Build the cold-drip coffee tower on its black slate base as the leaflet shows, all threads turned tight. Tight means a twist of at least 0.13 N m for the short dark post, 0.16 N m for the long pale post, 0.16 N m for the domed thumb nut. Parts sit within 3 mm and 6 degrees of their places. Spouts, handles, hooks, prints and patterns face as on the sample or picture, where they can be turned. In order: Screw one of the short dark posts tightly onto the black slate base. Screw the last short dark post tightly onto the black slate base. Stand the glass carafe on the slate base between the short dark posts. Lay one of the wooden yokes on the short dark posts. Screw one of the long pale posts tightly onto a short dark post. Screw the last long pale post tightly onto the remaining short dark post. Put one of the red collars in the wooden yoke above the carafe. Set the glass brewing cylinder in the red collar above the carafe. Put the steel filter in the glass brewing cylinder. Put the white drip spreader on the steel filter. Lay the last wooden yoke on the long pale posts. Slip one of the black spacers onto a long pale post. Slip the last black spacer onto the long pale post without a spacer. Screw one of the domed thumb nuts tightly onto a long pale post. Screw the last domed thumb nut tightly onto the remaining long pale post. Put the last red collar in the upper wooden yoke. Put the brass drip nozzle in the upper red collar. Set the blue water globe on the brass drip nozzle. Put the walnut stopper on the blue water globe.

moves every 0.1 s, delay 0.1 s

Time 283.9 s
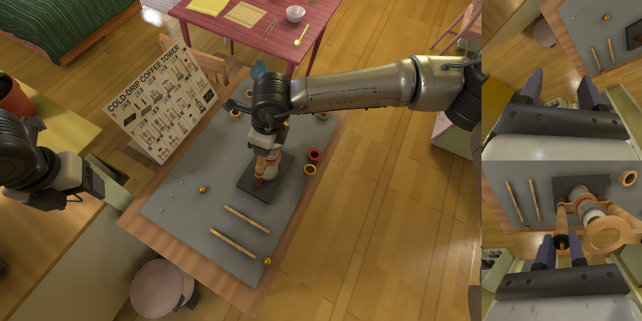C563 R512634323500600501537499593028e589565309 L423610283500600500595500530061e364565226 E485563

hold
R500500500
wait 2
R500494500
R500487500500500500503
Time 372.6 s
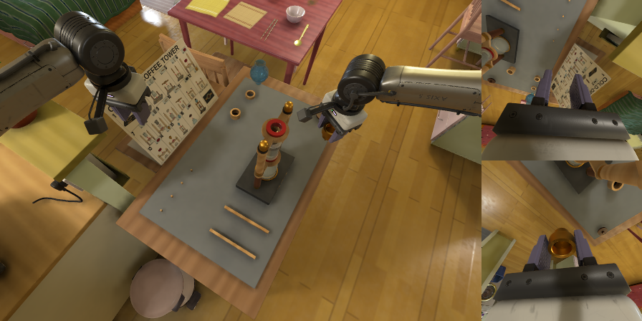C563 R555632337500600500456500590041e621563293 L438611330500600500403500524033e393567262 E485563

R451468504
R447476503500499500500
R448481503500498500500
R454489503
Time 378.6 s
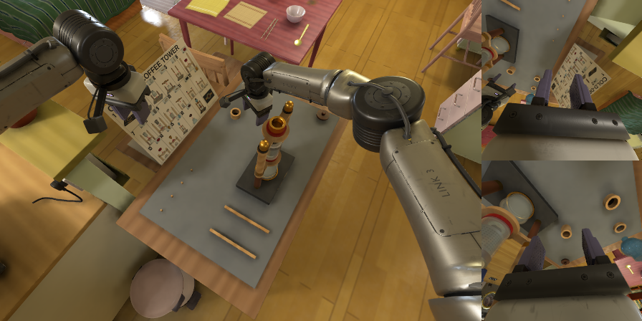C563 R509659369499600500446499584064e559584312 L438610330500600500403500524033e393567262 E485563

hold
B500499500
B503496502
B509491506
B516485512
B522478516
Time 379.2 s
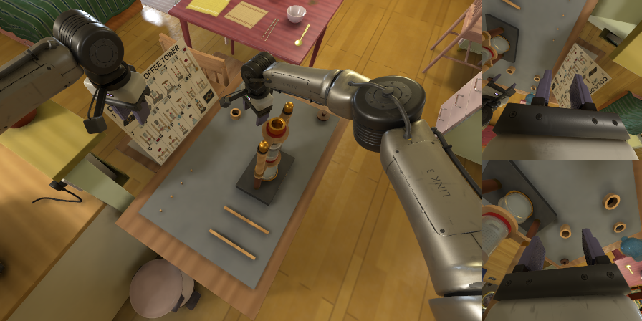C564 R512659371499600500446499584064e563583313 L441610332500600500403500525033e396566264 E485563

B527471520
B532465524
B536460527
B539456530
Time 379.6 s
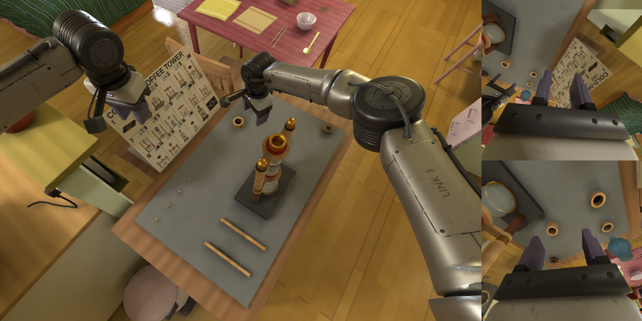C564 R510660371500600500445499584064e562585314 L440611332500600500403500524033e395567264 E485563

B541451532
B542447534
B542445535
B541443536
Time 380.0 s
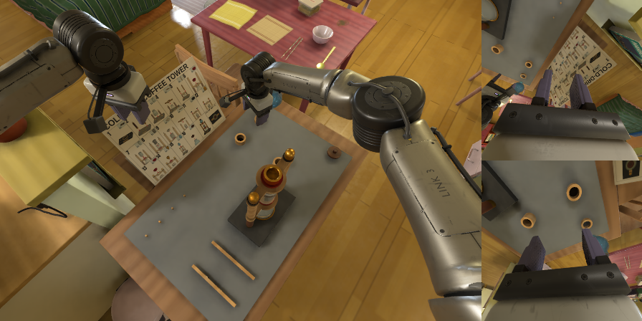C563 R511657375500600500445499583064e562582318 L441608335500600500403500523033e396564266 E485563

B539442535
B537442534
B534444533
B530447531
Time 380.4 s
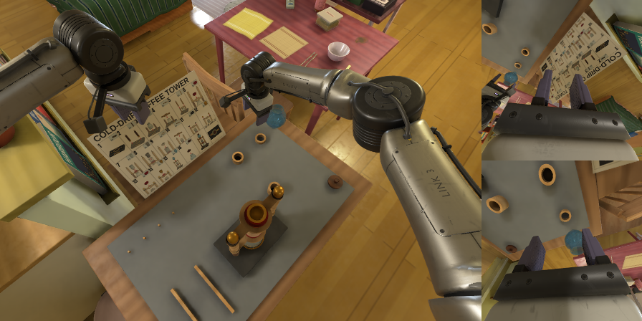C563 R513657375500600500445499584064e564582317 L443608335500600500403500524033e398564267 E485563

B526451529
B522457525
B518463521
B514469517
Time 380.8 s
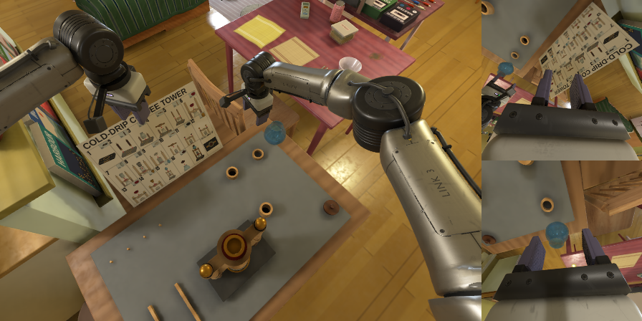C564 R511661375500600500446499584064e561586317 L440612335500600500403500525033e394569268 E485563

B511476514
B507484509
hold
hold
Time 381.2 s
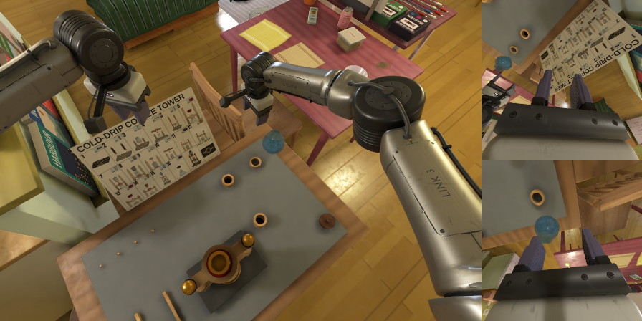C562 R510661374499600500445499583064e561586317 L440613334500600500403500523033e395569265 E485563

hold
hold
hold
hold
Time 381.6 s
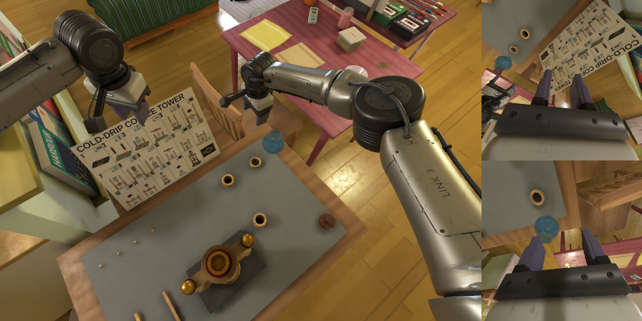C562 R509662373499600500445499583064e561586316 L440613333500600500403500524033e395569265 E485563

R503503499
R508507498
R514513496
R519518494
R525524492
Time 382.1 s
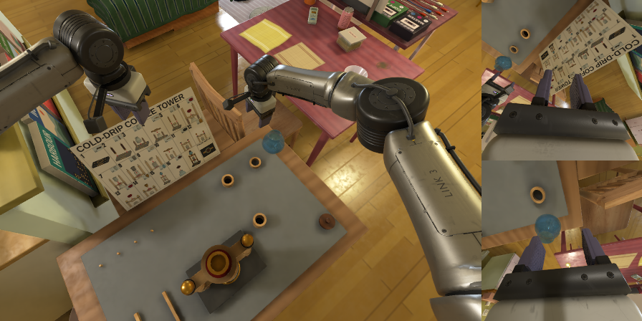C562 R513664372499600500445499583064e564587316 L440613333500600500403500523033e395569265 E485563

R528527491
R527525492
R523520494
R516515496
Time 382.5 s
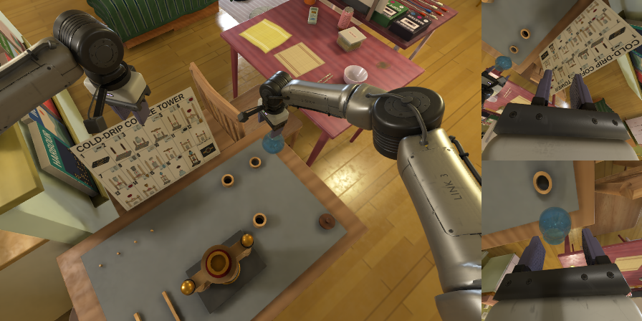C562 R524675369499600500445499583064e573592315 L440613333500600500403500523033e395569265 E485563

R510509497
R504504499
hold
R499500500
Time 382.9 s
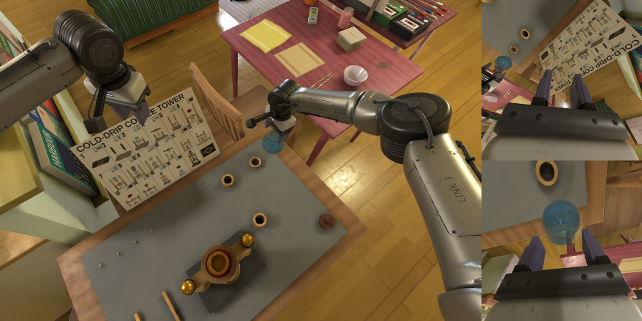C562 R529679368500600500445499583064e576594314 L440613333500600500403500523033e395569265 E485563

hold
hold
R500500500
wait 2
R500504500
R500508500
